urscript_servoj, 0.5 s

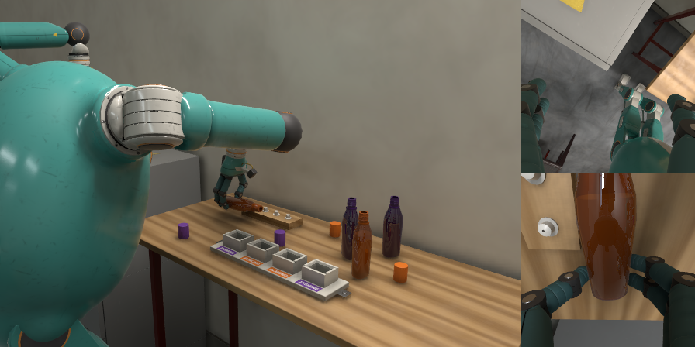R joints 97 28 -74 79 84 -75 -115, 510 56 48, -1 18 -98, -100 -8 0, 38, tips 0 -27 145, 12 28 147, -12 28 146. L joints 95 137 -60 131 -58 92 -39, 258 429 297, -1 0 -100, 49 -87 -1, 126, tips 0 75 145, 12 -74 147, -12 -74 147. Torso joints 422. Base. Camera -402 -961 501, 69 67 -26, 70 -72 0
servoj([1.6962, 0.4943, -1.3001, 1.3758, 1.4637, -1.3131, -2.0003]) # right
rq_move(179) # right
set_thumb([0.000, -0.027, 0.145]) # right
set_index([0.012, 0.028, 0.147]) # right
set_middle([-0.012, 0.028, 0.146]) # right
servoj([1.6611, 2.3926, -1.0510, 2.2884, -1.0158, 1.6038, -0.6776]) # left
rq_move(0) # left
set_thumb([0.000, 0.075, 0.145]) # left
set_index([0.012, -0.074, 0.147]) # left
set_middle([-0.012, -0.074, 0.147]) # left
set_torso([0.422])
set_base([0.000, 0.000, 0.0000])

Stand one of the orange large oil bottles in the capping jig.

servoj([1.9311, 0.2430, -1.5082, 1.2394, 1.4099, -1.6294, -2.1467]) # right
rq_move(208) # right
set_thumb([0.000, -0.011, 0.140]) # right
set_index([0.012, 0.018, 0.144]) # right
set_middle([-0.012, 0.015, 0.143]) # right
set_base([0.000, 0.000, 0.0001])
